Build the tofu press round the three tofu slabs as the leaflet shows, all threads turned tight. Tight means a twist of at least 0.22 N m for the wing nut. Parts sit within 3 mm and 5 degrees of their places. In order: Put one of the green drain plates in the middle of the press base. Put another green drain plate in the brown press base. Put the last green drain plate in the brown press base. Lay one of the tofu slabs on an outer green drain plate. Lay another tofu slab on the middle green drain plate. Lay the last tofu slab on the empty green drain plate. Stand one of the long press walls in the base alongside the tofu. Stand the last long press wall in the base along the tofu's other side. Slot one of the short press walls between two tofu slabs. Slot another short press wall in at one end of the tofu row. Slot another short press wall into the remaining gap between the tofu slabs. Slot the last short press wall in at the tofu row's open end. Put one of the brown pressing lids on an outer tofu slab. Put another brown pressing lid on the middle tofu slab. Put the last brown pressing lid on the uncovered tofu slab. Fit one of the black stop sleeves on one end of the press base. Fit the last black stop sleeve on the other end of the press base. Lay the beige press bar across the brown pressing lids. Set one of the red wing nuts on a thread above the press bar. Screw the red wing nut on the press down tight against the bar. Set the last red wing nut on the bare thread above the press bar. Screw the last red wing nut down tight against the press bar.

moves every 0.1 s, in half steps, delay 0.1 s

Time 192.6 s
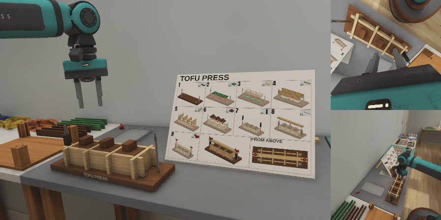C512 R447528421499600501405500470040

B503441512
B503438512
B504435513
B504433514
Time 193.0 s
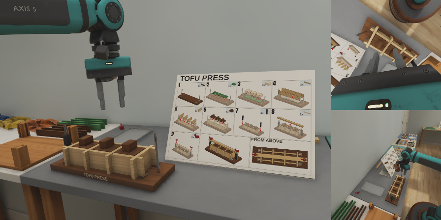C512 R466528410499600501406500466040

B504431514
B504430514
B504428514
B504426515
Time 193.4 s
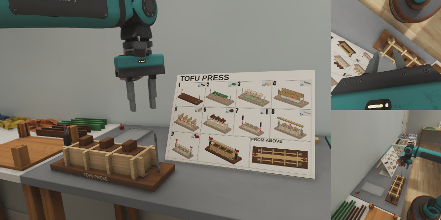C512 R487528398499600501407499462040

B504425515
B504424515
B504424516
B504423516
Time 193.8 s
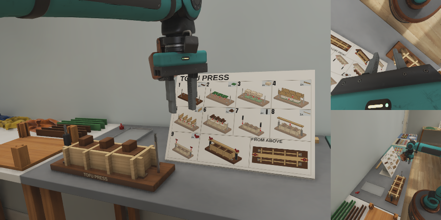C512 R514528385499600501410499457040

B504423516
B504423515
B504424515
B505424515
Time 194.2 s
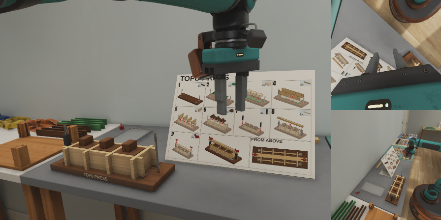C512 R536529375499600501411499454040

B505425516
B504425515
B504427515
B504428514
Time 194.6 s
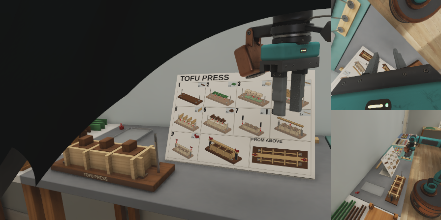C512 R564528364499600501414499449040

B504430514
B503432514
B503434514
B503436513
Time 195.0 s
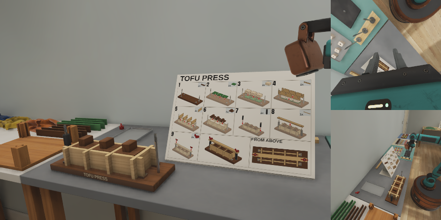C512 R584529358499600500416499446040

B504439512
B503442512
B503444511
B503447511
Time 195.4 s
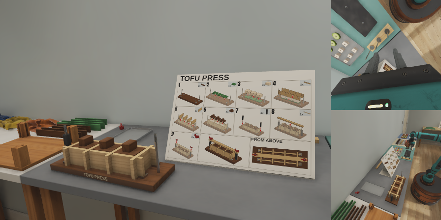C512 R607529351499600500418499443040

B503450510
B502454509
B502458508
B502461508
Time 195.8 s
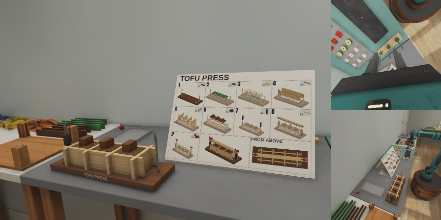C512 R621529348499600500419499441040

B502465507
B501469506
B501473506
B501476505
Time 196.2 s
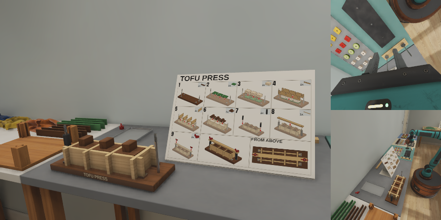C512 R633529345499600500421499439040

B501481504
B501485503
B500489502
B500493501
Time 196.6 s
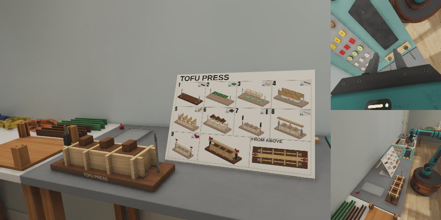C512 R639529344499600500421499438040

hold
hold
hold
hold
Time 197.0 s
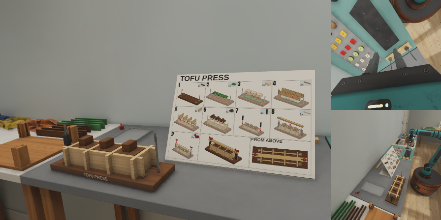C512 R640529343499600500421499438040

R500498503502500501500
R501502524505496507500
R504508549510494513500
R508516583517488521500
R511520607521486528500
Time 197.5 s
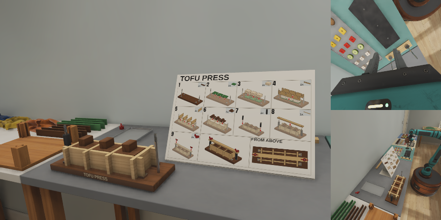C512 R640529347496600503423499437040

R511522623525484532500
R511522628527484535500
R512522630526482536500
R511520630527482535500
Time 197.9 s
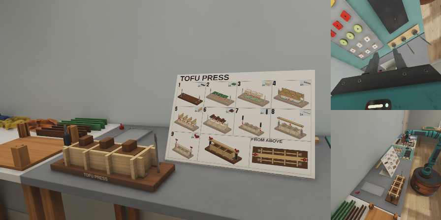C512 R642533368477596515429494429040

R508522632527482535500
R501520632529484536500
R491522631529484536500
R480522631528484534500
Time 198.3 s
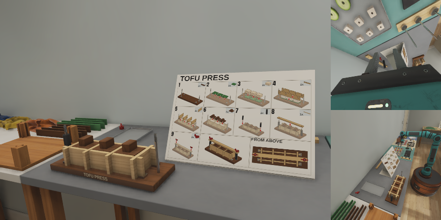C512 R644537391455586526439492421040

R468524629526484533500
R455524627524484532500
R443524624524484530500
R433524619522486529500
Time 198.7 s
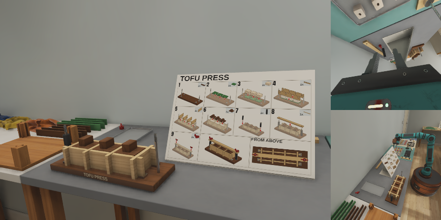C512 R640542414436570532449493414040

R423524612522488527500
R415526605520488526500
R409528599518490522500
R402528593514490520500
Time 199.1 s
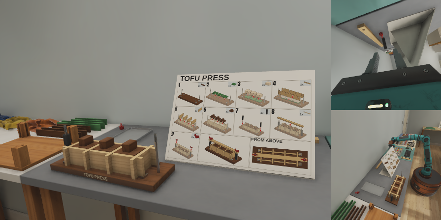C512 R628547435423554534457497410040

R392530582511492515500
R386528569509494511500
R384528555
R388526544
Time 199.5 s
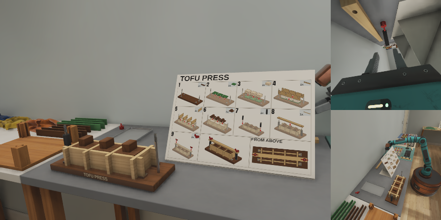C512 R610552450417544534462499407040

R402522531
R421518523
R448512515
R467506509
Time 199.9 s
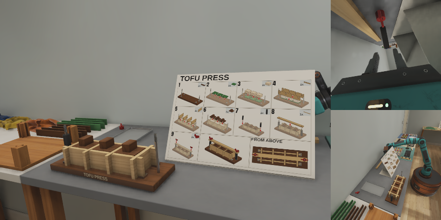C512 R591557458416543534463500407040

R484500504
R492498501
hold
hold
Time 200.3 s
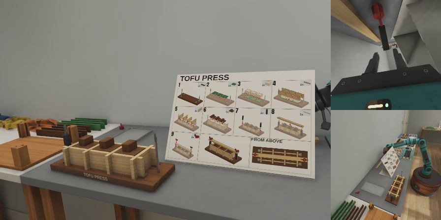C512 R588558459416543534463500407040

hold
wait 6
R484506502501500502500
R467516509
R454522514
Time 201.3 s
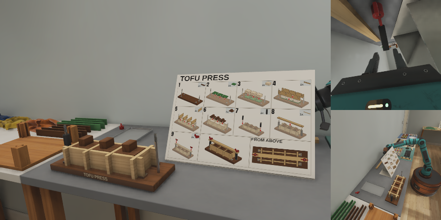C512 R586559459416542534463500407040

R455520516
R464514512
R475510508
R487506505
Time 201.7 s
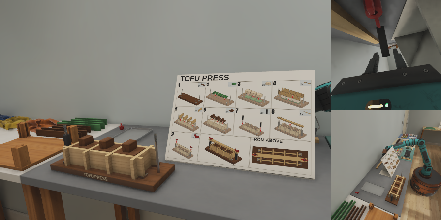C512 R578563462416542534463500407040

hold
hold
R499496498
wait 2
R501496497500500500473
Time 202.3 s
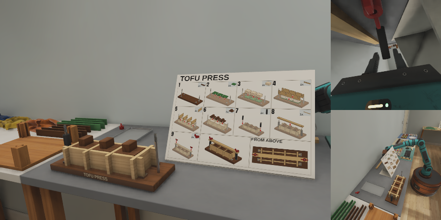C512 R577564463416542534463500407040

hold
hold
hold
hold
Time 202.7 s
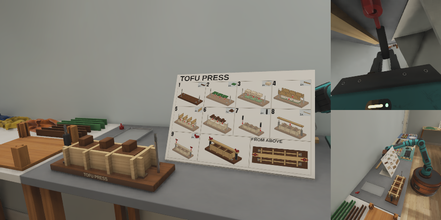C512 R578563463416542534463500407020

hold
R509474494500500500490
R517448493
R522412489
R522390489
R518374491
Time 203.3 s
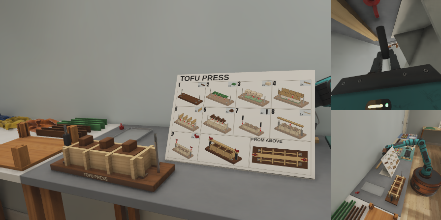C512 R580556462416542534463500407020

R514366492
R508366493
R504364494
R501364493
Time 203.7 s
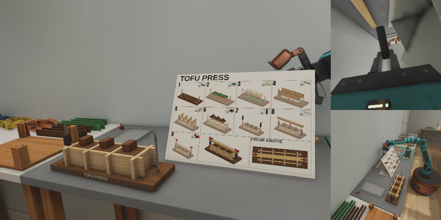C512 R582534461416542534463500407020

R501364493
R496366489
R486368482
R468376470
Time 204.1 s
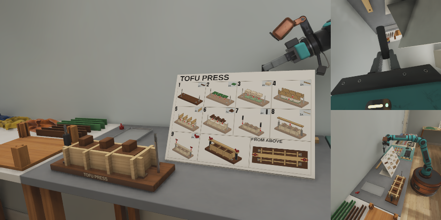C512 R582511460416543534463500407020

R448390456
R425418442503498501500
R408448432
R397478427
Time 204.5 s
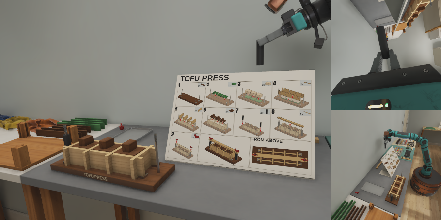C512 R574492454416542534463500407020

R393496424500498500500
R392512427
R391522429500496500500
R390530433
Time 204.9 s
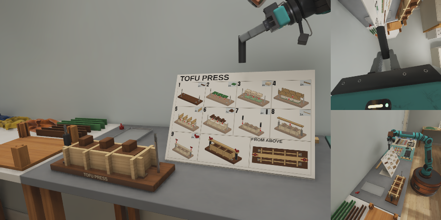C512 R553491440415542533464500407020

R392536437500496500500
R393540438
R394544439500496500500
R393548441
